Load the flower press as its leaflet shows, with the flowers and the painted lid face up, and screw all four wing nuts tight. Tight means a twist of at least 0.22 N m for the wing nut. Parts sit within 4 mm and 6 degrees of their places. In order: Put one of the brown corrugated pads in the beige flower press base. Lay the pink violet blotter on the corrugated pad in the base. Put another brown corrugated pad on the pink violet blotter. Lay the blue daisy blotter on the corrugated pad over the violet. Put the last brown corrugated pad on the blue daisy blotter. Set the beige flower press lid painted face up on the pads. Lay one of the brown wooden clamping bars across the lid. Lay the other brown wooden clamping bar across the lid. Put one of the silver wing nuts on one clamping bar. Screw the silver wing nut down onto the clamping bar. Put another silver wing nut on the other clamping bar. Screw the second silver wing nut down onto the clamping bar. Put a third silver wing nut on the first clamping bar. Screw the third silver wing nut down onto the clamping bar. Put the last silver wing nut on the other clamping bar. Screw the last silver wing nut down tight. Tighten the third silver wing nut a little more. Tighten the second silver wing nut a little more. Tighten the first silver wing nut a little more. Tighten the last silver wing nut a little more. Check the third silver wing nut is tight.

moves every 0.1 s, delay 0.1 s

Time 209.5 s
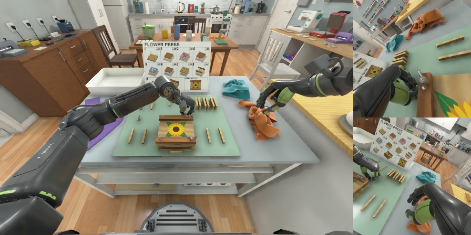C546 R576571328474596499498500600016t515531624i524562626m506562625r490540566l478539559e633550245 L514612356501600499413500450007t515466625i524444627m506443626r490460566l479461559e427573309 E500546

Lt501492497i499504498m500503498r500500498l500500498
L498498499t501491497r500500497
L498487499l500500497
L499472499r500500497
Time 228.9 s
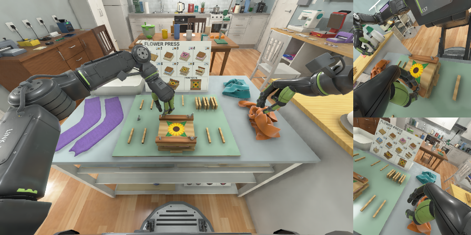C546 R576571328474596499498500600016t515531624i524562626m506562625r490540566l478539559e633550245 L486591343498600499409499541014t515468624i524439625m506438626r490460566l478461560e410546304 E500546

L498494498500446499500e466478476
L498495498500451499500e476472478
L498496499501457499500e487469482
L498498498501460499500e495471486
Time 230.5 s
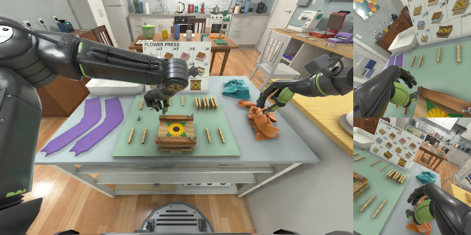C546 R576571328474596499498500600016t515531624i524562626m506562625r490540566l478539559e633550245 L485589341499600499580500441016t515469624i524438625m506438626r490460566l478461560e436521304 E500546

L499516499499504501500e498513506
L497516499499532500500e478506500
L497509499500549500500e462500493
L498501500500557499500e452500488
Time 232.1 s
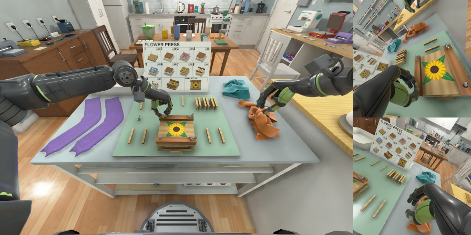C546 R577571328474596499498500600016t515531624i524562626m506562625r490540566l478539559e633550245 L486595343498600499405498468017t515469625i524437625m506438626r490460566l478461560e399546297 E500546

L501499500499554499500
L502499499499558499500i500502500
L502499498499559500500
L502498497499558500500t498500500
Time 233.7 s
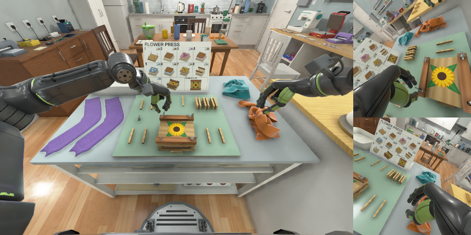C546 R577571328474596499498500600016t515531624i524562626m506562625r490540566l478539559e633550245 L485588342499600499433498426015t515468624i524438625m506438626r490460566l478461560e399545297 E500546

L499499497500451500500e523482512
L499499498500447500500
L500499498501444501500
L500499497500442501500e552482519
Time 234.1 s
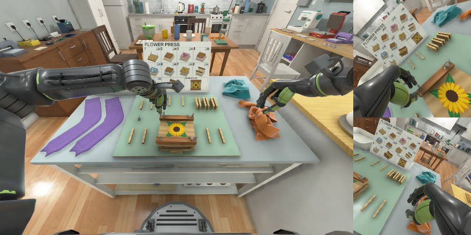C546 R577571328474596499498500600016t515531624i524562626m506562625r490540566l478539559e633550245 L485588342500600498501498400015t515468624i524438625m506438626r490460566l478461560e411538303 E500546

L500500497500441501500e557466511
L500501497500442502500e559455502
L500502498500447501500e553468499
L501504498501460500500e541483499
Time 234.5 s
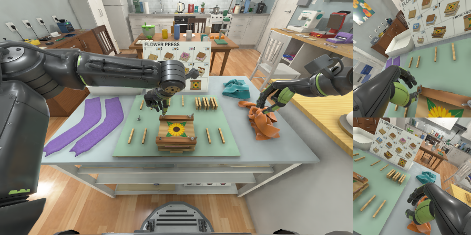C546 R576571328474596499498500600016t515531624i524562626m506562625r490540566l478539559e633550245 L485589341499600498569499428015t515468624i524438625m506438626r490460566l478461560e429527306 E500546

L500512499500491500500e515494499
L498515500500522500500e489498498
L496511500499544500500e469500495
L497504500499555500500e454505492
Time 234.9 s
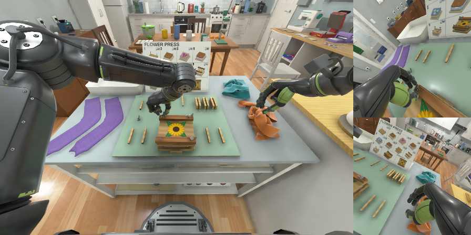C546 R576571328474596499498500600016t515531624i524562626m506562625r490540566l478539559e633550245 L485595341499600498576500435015t515468624i524438625m506438626r490460566l478461560e431522304 E500546

L498500500500559499500e447508488
L498500500500558499500
L499499501500556500500t498500500
L499499501500553500500t497500500e459516484
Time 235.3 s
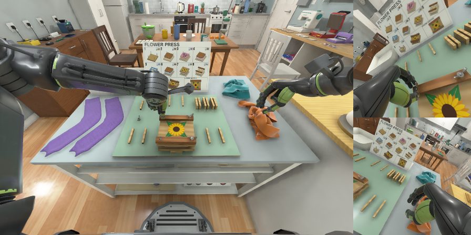C546 R576571328474596499498500600016t515531624i524562626m506562625r490540566l478539559e633550245 L485595342499600498500498400016t517469624i524437625m506438626r490460566l478461560e410527299 E500546

L499499501500548499500
L499499501500543499500t497499500
L500499501500540499500t497499500i500502500
L500499501500538499500t497499500
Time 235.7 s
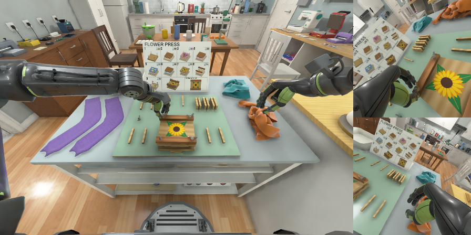C546 R576571328474596499498500600016t515531624i524562626m506562625r490540566l478539559e633550245 L485595342498600499442498418017t516469625i524436625m506438626r490460566l478461560e401532295 E500546

L500499501499537499500i499502500
L500499501499537499500
L500499501499540499500
L500499500499544499500i500502499
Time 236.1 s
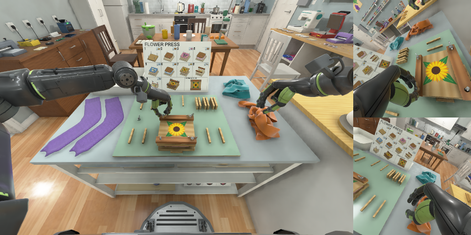C546 R577571328474596499498500600016t515531624i524562626m506562625r490540566l478539559e633550245 L486595343498600499405498468016t515469625i523437626m506438626r490460566l478461560e400543298 E500546

L501499500499547499500t498499499
L502499499499553499500e536514522
L502499499499558499500
L502498498499560500500
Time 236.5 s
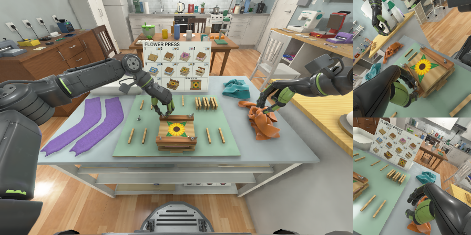C546 R577571328474597499498500600016t515531624i524562626m506562625r490540566l478539559e633550245 L486596343499600499408499540016t514469624i523437625m506438626r490460566l478461560e414551306 E500546

L501499497499556500500e557500518
L500498497499535500500i500503500
L500497498499513500500
hold
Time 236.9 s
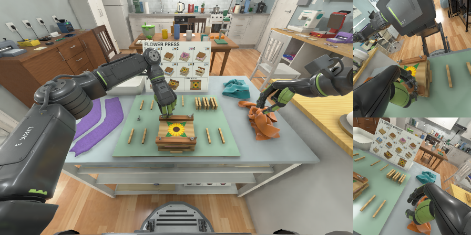C546 R576571328474596499498500600016t515531624i524562626m506562625r490540566l478539559e633550245 L487595342500600499449501586016t514469624i524438625m506438626r490460566l478461560e428550311 E500546

Lt500499500i500502499
L499498499500496500500
L499493499501477500500
L498488499501456500500
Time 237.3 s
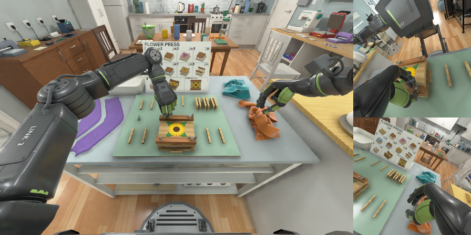C546 R576571328474596499498500600016t515531624i524562626m506562625r490540566l478539559e633550245 L487595342499600499445501584016t514469624i524439625m506438626r490460566l478461560e425550310 E500546

L496485499501445500500i500499500e447489480
L496486500501442499500t501500500e449484476
L498489499500444499500e458483476
L499493499500448499500i500499500e468477477
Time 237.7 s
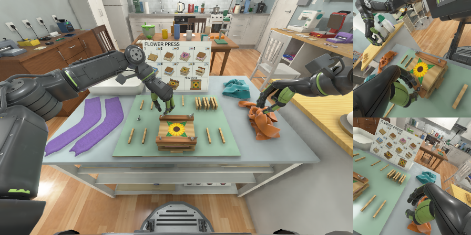C546 R576571328474596499498500600016t515531624i524562626m506562625r490540566l478539559e633550245 L486590343498600500402499520015t514468624i524439625m506438626r490460566l478461560e405544301 E500546

L498496499501453499500e478471479
L498496499501458499500
L498498498501460499500
L498498498500461499500
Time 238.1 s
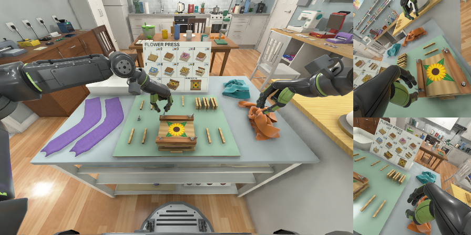C546 R577571328474596499498500600016t515531624i524562626m506562625r490540566l478539559e633550245 L486589343498600499411498454015t515468624i524438625m506438626r490460566l478461560e399533294 E500546

L498498498500461499500
L498499498500461500500e512482500
L499500497500457500500e515499510
L499499498500451500500e523503517
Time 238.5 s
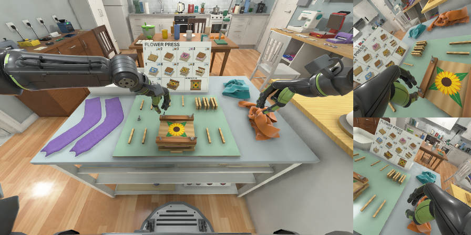C546 R576571328474596499498500600016t515531624i524562626m506562625r490540566l478539559e633550245 L485588342499600499451498413015t515468624i524438625m506438626r490460566l478461560e403526294 E500546

L499499498501446500500
L500499498501443500500
L500499497500442501500e555485516
L500500497500441501500e557487513
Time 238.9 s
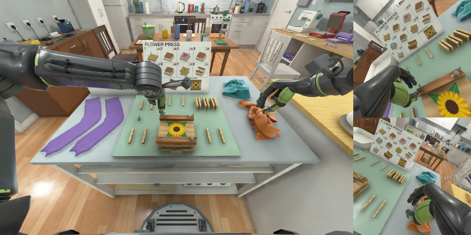C546 R576571328474596499498500600016t515531624i524562626m506562625r490540566l478539559e633550245 L485588342500600499529499404015t515468624i524438625m506438626r490460566l478461560e421522301 E500546

L500502497500444501500
L501504497500449500500
L501509498499468500500
L499515499499501500500
